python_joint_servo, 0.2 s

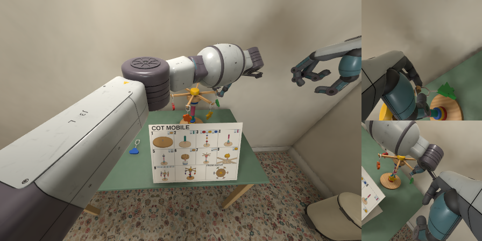R joints 143 91 -89 120 97 -74 9, 571 -438 446, 0 0 -100, 92 39 0, 17, tips 24 32 133, 26 84 135, 9 54 93. L joints 120 -13 -93 53 51 -96 69, 859 -238 262, -5 34 -94, -98 -20 -2, 9, tips 25 -36 133, 26 -76 136, 9 -55 82. Torso joints 407. Base. Head -2 43. Camera 229 -3 642, 73 -3 -69, -4 -100 0
right.servo_j([2.496, 1.580, -1.551, 2.097, 1.694, -1.297, 0.156])
right.gripper.move(0.017)
right.move_thumb(0.024, 0.032, 0.133)
right.move_index(0.026, 0.084, 0.135)
right.move_middle(0.009, 0.054, 0.093)
left.servo_j([2.100, -0.224, -1.626, 0.920, 0.890, -1.670, 1.205])
left.gripper.move(0.009)
left.move_thumb(0.025, -0.036, 0.133)
left.move_index(0.026, -0.076, 0.136)
left.move_middle(0.009, -0.055, 0.082)
torso.move(0.407)
base.move(0.000, 0.000, 0.000)
head.move(-0.042, 0.756)

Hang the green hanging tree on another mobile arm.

left.servo_j([2.099, -0.230, -1.626, 0.904, 0.889, -1.663, 1.196])
left.gripper.move(0.000)
left.move_thumb(0.025, -0.038, 0.132)
left.move_index(0.026, -0.074, 0.135)
left.move_middle(0.009, -0.055, 0.083)
